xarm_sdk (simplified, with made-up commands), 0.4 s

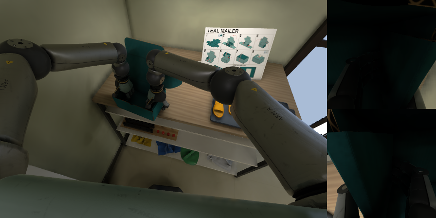R 584 85 857, 7 -1 -100, 32 95 1, 44, tips 0 -30 144, 23 33 147, 0 31 146, -23 31 147. L 648 291 857, 14 17 -98, 34 92 21, 4, tips 0 14 144, 23 -9 144, 0 -8 144, -23 -7 143. Base. Head 6 54. Camera 127 10 1482, 58 6 -82, 10 -99 0
right.set_servo_cartesian([583.6, 85.1, 856.8, 179.2, 4.1, 161.4])
right.set_gripper_position(295)
right.move_thumb(0.0, -30.3, 144.2)
right.move_index(23.0, 32.9, 146.5)
right.move_middle(0.0, 31.2, 146.1)
right.move_ring(-23.0, 31.2, 146.6)
left.set_servo_cartesian([647.6, 291.4, 856.5, 168.1, 3.9, 158.6])
left.set_gripper_position(26)
left.move_thumb(0.0, 13.5, 144.2)
left.move_index(23.0, -9.2, 143.5)
left.move_middle(0.0, -8.1, 143.6)
left.move_ring(-23.0, -7.0, 143.2)
base.move(0.0, 0.0, 0.0)
head.move(5.8, 54.5)

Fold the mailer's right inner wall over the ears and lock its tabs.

right.set_servo_cartesian([582.8, 81.3, 857.2, 174.4, 3.9, 161.1])
right.set_gripper_position(184)
right.move_thumb(0.0, -20.6, 142.2)
right.move_index(23.0, 25.9, 145.4)
right.move_middle(0.0, 22.7, 145.3)
right.move_ring(-23.0, 23.6, 145.6)
left.set_servo_cartesian([646.9, 292.1, 850.3, 167.3, 3.7, 158.5])
left.set_gripper_position(0)
left.move_thumb(0.0, -6.5, 133.8)
left.move_index(23.0, -1.1, 140.5)
left.move_middle(0.0, 0.3, 140.5)
left.move_ring(-23.0, 0.1, 140.4)
base.move(0.0, 0.1, 0.0)
head.move(5.6, 54.4)
